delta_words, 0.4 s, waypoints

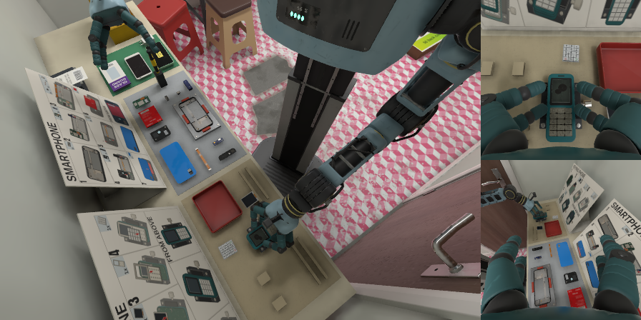R -284 400 480, 33 52 -79, -93 5 -36, 112, tips 19 -66 131, 19 66 131, -19 66 131, -19 -66 131. L 40 683 98, -52 79 -34, -55 0 83, 37, tips 19 27 111, 19 -27 111, -19 -27 111, -19 27 111. Base. Camera 736, -2 90 43, 100 3 0

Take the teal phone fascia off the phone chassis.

R right 0 L down 16 away 1 tipaway 1 tipright 1 open 1t500500500i500500500m500500500r500500500 B500500500
